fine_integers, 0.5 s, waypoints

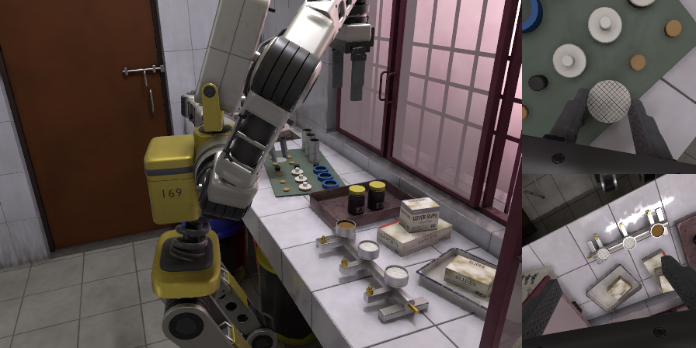R 303 -157 1324, 0 0 -100, 0 100 0, 110. L 278 542 914, 14 -20 -97, -83 -55 0, 45. Base. Camera 40 -963 1506, 10 91 -40, 99 -12 -4
30297,-15694,132430,-4,31415,-4,11000,27760,54205,91446,26512,-14252,3334,4523,0,0,0

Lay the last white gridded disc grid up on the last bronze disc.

30310,-15716,132418,0,31414,6,11000,29439,44696,96617,26484,-14224,3319,4023,-1,2,2
